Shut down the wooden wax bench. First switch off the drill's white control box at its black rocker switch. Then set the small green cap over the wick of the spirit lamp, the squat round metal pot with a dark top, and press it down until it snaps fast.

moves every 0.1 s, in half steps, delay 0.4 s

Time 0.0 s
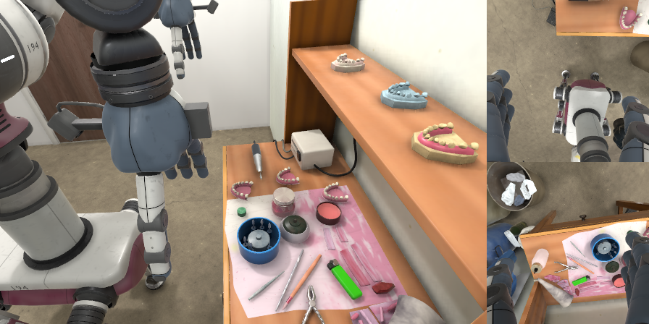C538 R476559305500600500500500600126t500425645i523574647m500574647r477574647e409472274 L461550420500600500500500400126t500576645i523426647m500426647r477426647e410468477

hold
Ri500503499r500503499
Ri500511495r500511495
Ri500517491r500517491
Ri500521487r500521487
Ri500516489r500516489
Ri500511492r500511492
Ri500507495r500507495
Ri500505496r500505496
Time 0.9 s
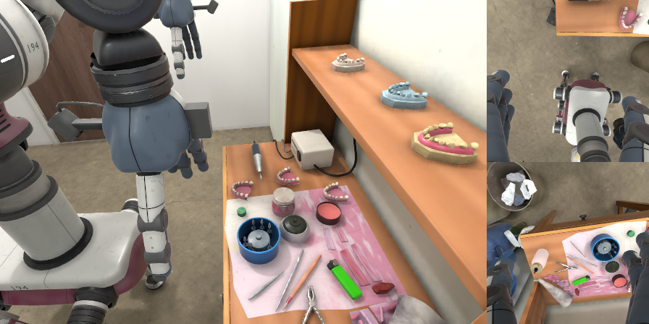C538 R476559305500600500500500600126t500425645i523586641m500574647r477586641e409472274 L461550420500600500500500400126t500576645i523426647m500426647r477426647e410468477

hold
Re500506493
Ri500502498r500502498e501516483
Rt500501500i500502498m500499500r500502498e503526475
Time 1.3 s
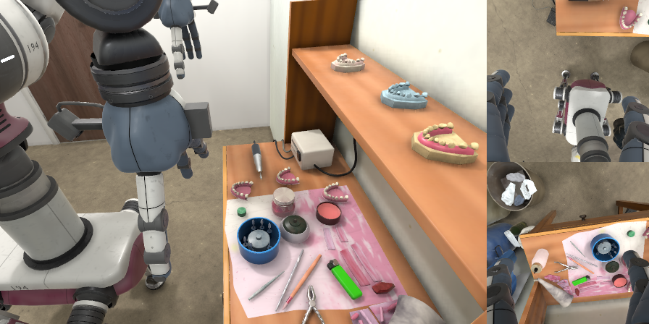C538 R476559305500600500500500600126t500424645i523602630m500574647r477602630e409472274 L461550420500600500500500400126t500576645i523426647m500426647r477426647e410468477

R504506510t500509500m500491500
R509512525501498497500t500512500m500488500
R515520547t500511499i500503497m500489499r500503497e524504523
R521526564501496494500t500509499m500490499e533502538
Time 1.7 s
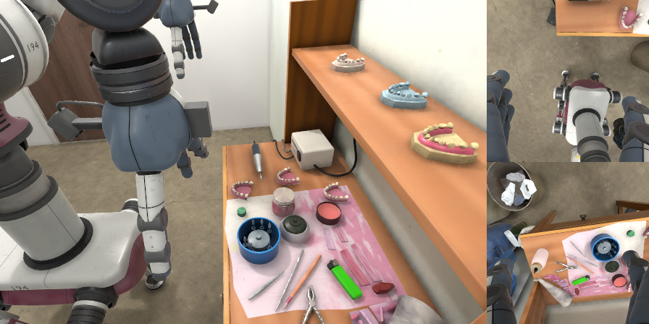C538 R476559305500600500500500600126t500424645i523600632m500574647r477600632e410473272 L461550420500600500500500400126t500576645i523426647m500426647r477426647e410467477

R526534576500494493500t500507500m500489500e537498552
R529536584501494490500t500506500m500488500
R530536585503492489500t500506500m500488500
R530538585504490488500t500507500m500488500
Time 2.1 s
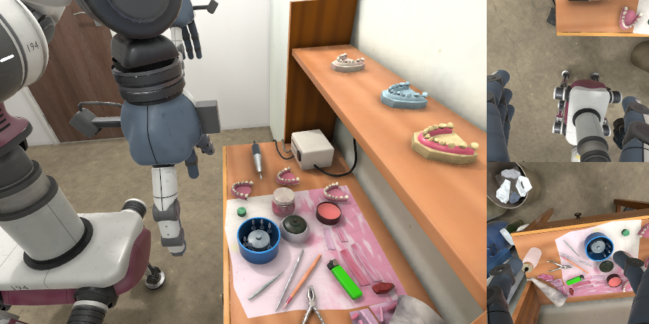C538 R479562312501600500499500600107t500437645i523599632m500560647r477599632e413476273 L461550420500600500500500400126t500576645i523426647m500426647r477426647e410467477

R531538584503490486500t500508500m500488500
R532538586502490485500t500509500m500488500
R532538586503488482500t500509500m500488500
R534540585504486481500t500509500m500488500e530520559
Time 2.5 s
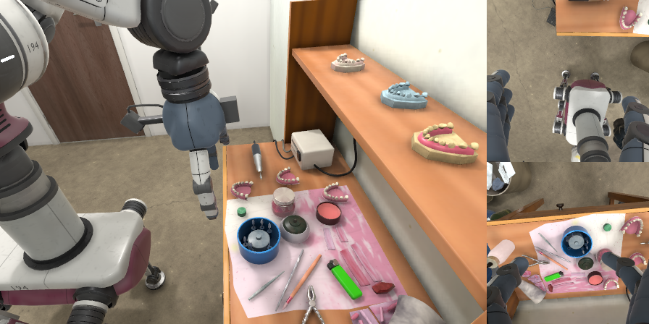C538 R485570330508600501494499600086t500444645i523599632m500546646r477599632e422477285 L461550420500600500500500400126t500576645i523426647m500426647r477426647e410467477

R535538582504486481500t500509500m500490500e525524560
R535540582503486479500t500509500m500495500e523522563
R537538583504484476500t500511500m500496500e520522566
R539540582505482474500t500511499m500498500e517524569
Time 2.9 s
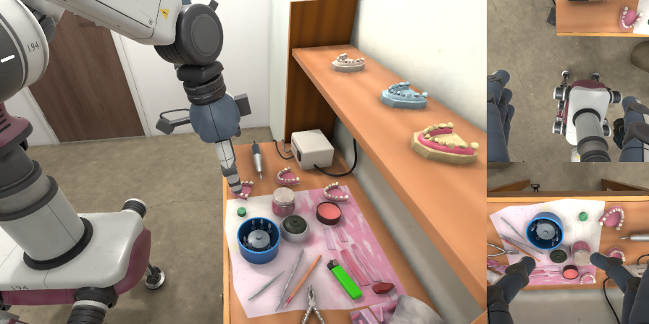C538 R492578349519598504485499599063t500452645i523599632m500532647r477599632e429480299 L461550421500600500500500400126t500576645i523426647m500426647r477426647e410467477

R542542578505480474500t500512499
R545542576504480472500t500503499i500503497m500495499r500503497
R548540574504480469500t500510497i500501499m500483494r500501499e508534585
R550540573505478466500t500505500i500504497m500501500r500504497e506542581
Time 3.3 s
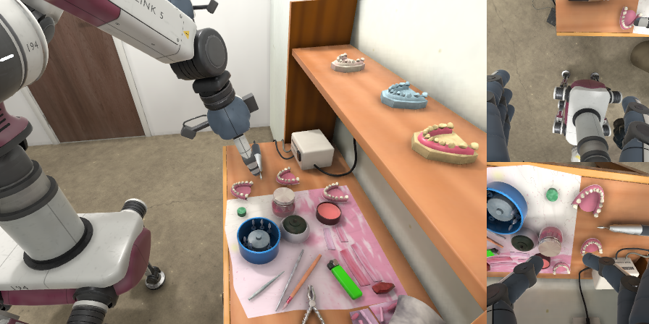C538 R500587367533594509474499597044t500463645i523599632m500525647r477599632e435485313 L461550420500600500500500400126t500576645i523426647m500426647r477426647e410467477

R554540563504478469500e509554556
R555536550505480474500m500509503e515564531
R551526532503486479500e514558510
R541516517e513548501
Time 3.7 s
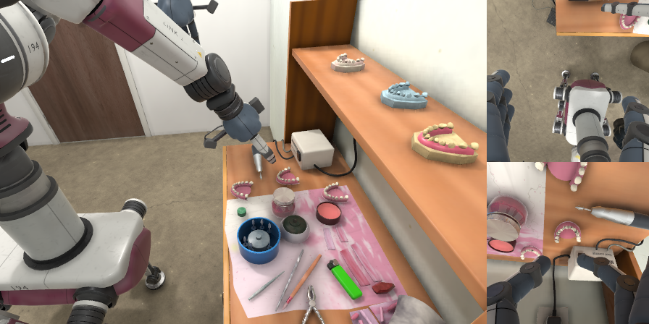C538 R509596383549585518461503592025t500472644i523598633m500515644r477598633e438492330 L461550421500600500500500400126t500576645i523426647m500426647r477426647e410468477

R529508508501498494500e508532495
hold
hold
R502498499
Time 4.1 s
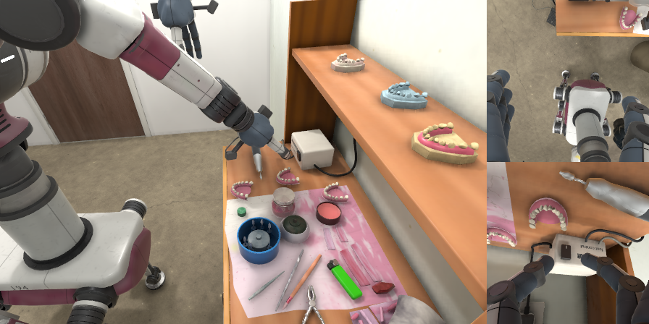C538 R520602393560576527451508587031t500474645i523602629m500523647r477602629e440504338 L461550420500600500500500400126t500576645i523426647m500426647r477426647e410468477

hold
hold
R503500498
R507502496
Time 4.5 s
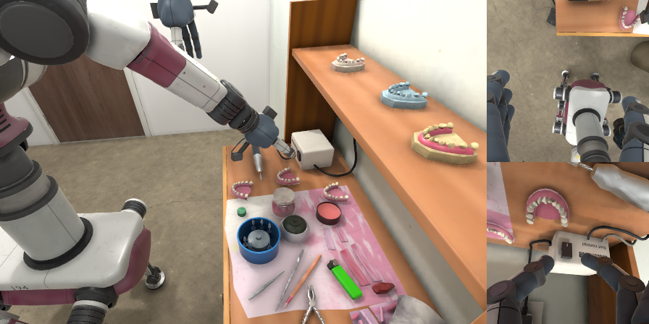C538 R522603394561575528450509586031t500474645i523603629m500523647r477603629e441508338 L461550420500600500500500400126t500576645i523426647m500426647r477426647e410468477

R510504496
R510506496
R510506496
R510504496
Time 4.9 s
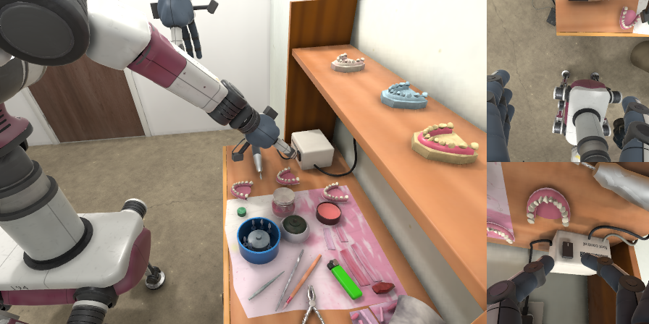C538 R523603394561575527450509586031t500474645i523603629m500523647r477603629e441509338 L461550420500600500500500400126t500576645i523426647m500426647r477426647e410468477

R511504495
R511504495
R511504498
R511504498
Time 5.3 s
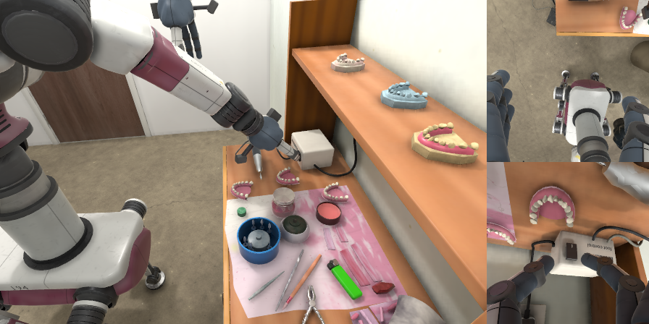C538 R525604393561575528450508586031t500475645i523603629m500523647r477603629e442511338 L461550420500600500500500400126t500576645i523426647m500426647r477426647e410468477

R511504498
R512502497
R512504500
R512504500
